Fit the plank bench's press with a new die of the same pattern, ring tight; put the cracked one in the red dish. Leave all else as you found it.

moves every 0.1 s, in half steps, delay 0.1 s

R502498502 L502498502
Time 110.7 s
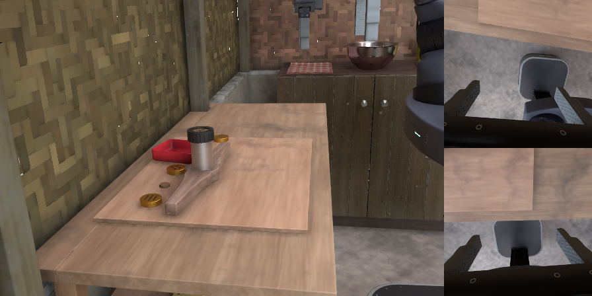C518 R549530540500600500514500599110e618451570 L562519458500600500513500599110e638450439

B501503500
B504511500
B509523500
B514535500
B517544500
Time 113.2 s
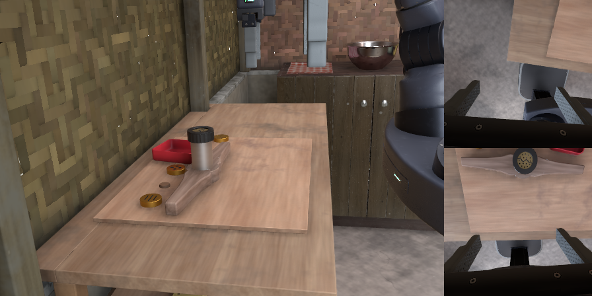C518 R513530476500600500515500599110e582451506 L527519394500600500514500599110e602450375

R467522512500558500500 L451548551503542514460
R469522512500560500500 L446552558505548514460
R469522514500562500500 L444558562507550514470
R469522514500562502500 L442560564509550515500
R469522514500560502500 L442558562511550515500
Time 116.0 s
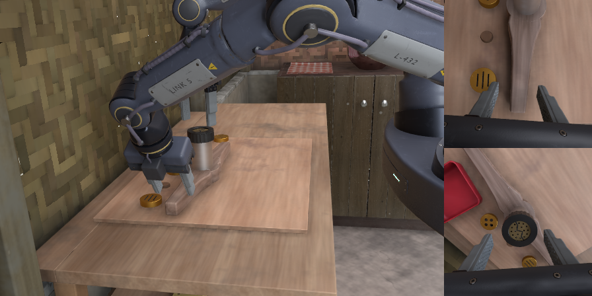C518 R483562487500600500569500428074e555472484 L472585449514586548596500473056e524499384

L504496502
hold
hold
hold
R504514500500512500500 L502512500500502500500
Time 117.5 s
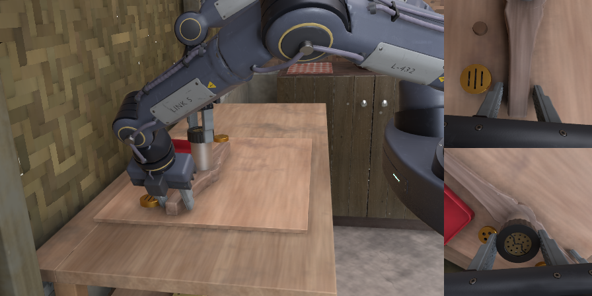C518 R484571487501600501550500414058e553475481 L473593449514586548596500471037e522504384

R502500502500500502490 L502498502500500500471
R502500502500500502490
R502500502500500500490
hold
hold
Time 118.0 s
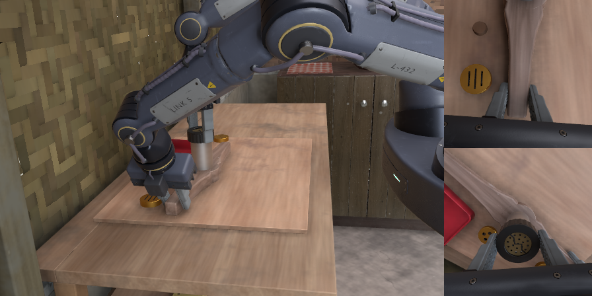C518 R484571487500600500550500413057e553475481 L473593449514586548596500471029e522504384

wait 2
R502498502500466500500
R502498502500430500500
R502496502500404500500
R502496502498394500500
R502496502498388500500
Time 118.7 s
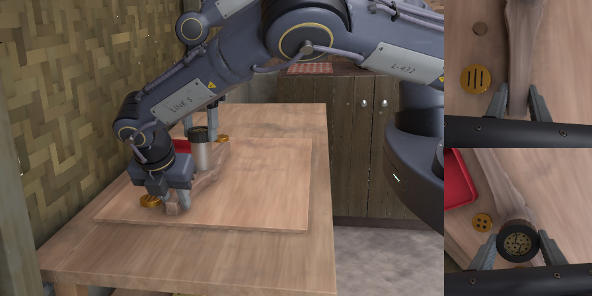C518 R484571487500600501586500449057e553474484 L473593449514586548596500472029e522504384

R502496502500386500500
R502496500500386500500
R502496500498388500500
R502496500498388500500
R502496500500388500500
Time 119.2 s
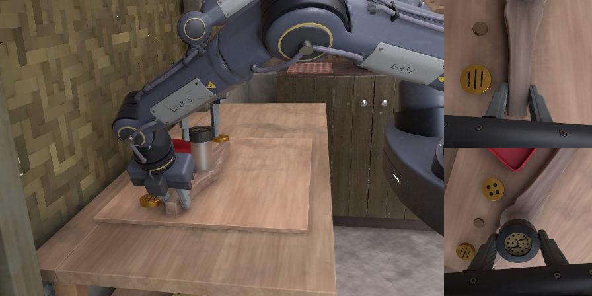C518 R484571487500600500589500546057e552473494 L473593450515586548596500472029e522504384

R502496500500388500500
R502496500500390500500
R502496502500390500500
R502496502500386500500
R502496502500386500500
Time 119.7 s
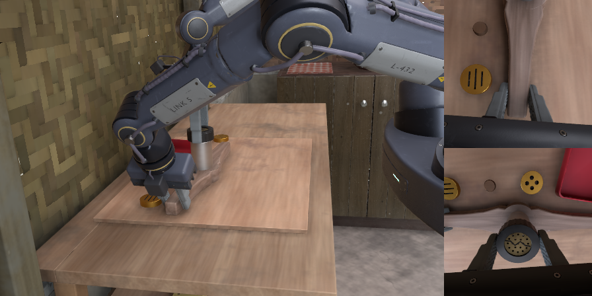C518 R484571487500600500507500600057e551473504 L473593450514586548596500472029e522504384

R502496500500390500500
R502496500500388500500
R502496500500388500500
R502496502500386500500
R504496502500388500500
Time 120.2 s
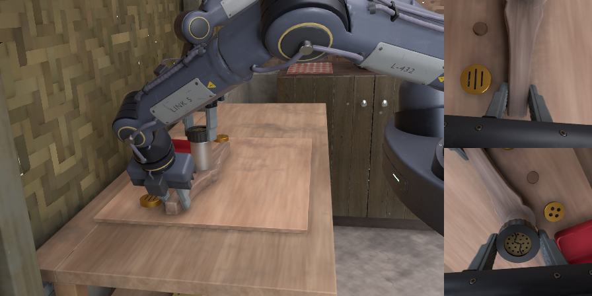C518 R484571487500600500419500559057e549475512 L473593450515586548596500472029e522504384

R504496502500388500500
R502496500500388500500
R502496500500388500500
R502496500500386500500
R502496502500388502500
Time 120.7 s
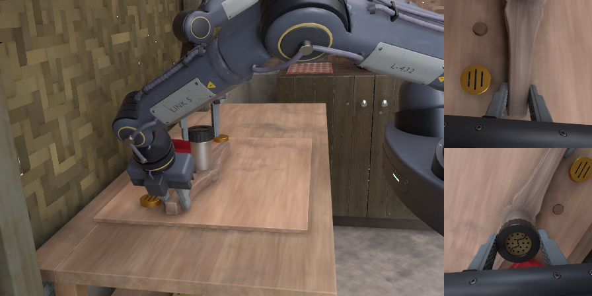C518 R484571487501600500407500463057e548479519 L473593450515586548596500472029e522504384

R502496502500388502500
R502496500500400500500 L502498500
R502496500500414500510
R502496500500444500500
R502496502500476502500
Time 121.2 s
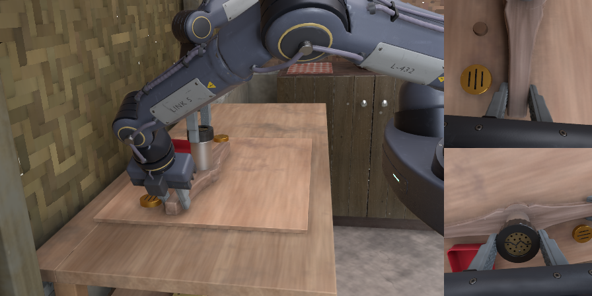C518 R484571487501600500470500405057e546483525 L473593450515586548596500472029e522504384

hold
hold
hold
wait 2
R504500500500534500500
R504500500500570500500
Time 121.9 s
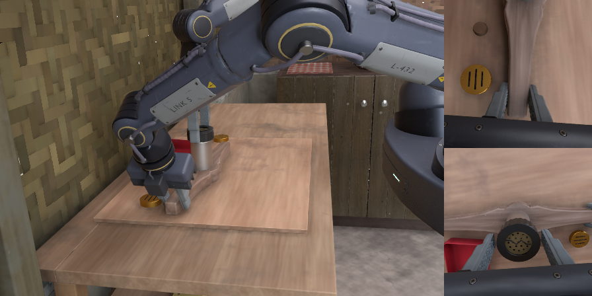C518 R484570487500600500473500404067e546483525 L473593450514586548596500472029e522504384

R502498500500594500500
R502498500500604500500
R502498500500612500500
R502498500500612500500
R502498500500614500500
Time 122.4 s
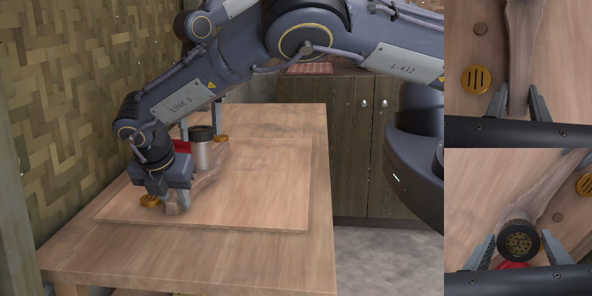C518 R484570487500600500408500461067e547479520 L473593450514586548596500472029e522504384

R502498500500612500500
R502498500500612500500
R502498502500612500500
R502498502500612500500
R502498500500610500500
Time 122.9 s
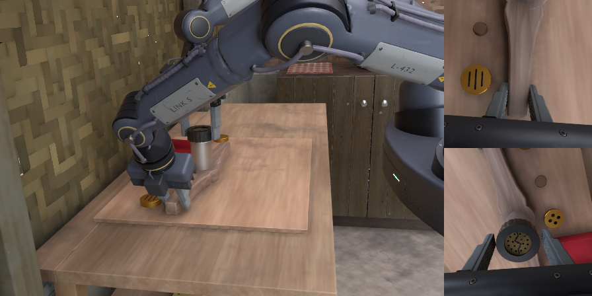C518 R484570487500600500418500558067e549476513 L473593450514586548596500472029e522504384

R502498500500614500500
R502500500500612500500
R502500500500612500500
R502498500500610500500
R502498502500614500500
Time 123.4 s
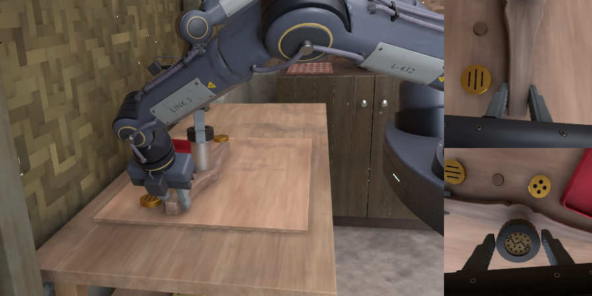C518 R484570487500600500506500600067e550474505 L473593450514586548596500472029e522504384

R502498502500614500500
R504498500500612500500
R502498500500610500500
R502500500500612500500
R502500502500614500500
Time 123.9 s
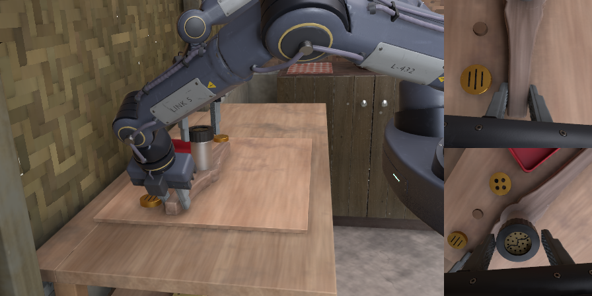C518 R484570487500600500588500548067e552472496 L473593450514586548596500472029e522504384

R502498502500614500500
R504498502500610500500
R502498500502612500500
R502500500502610500500
R502500500500602500500
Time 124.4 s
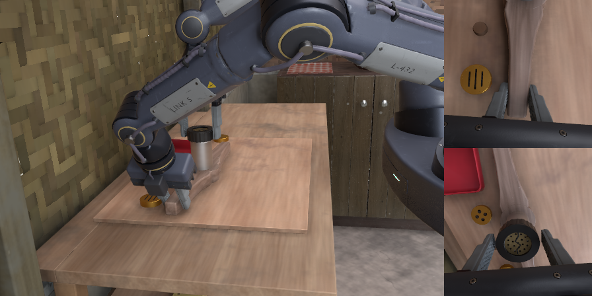C518 R484570487501600500587500451067e553473487 L473593450514586548596500472029e522504384

R502498502500586502460
R502498502500554500460
R502498500500524500460
hold
R502498502500502500460
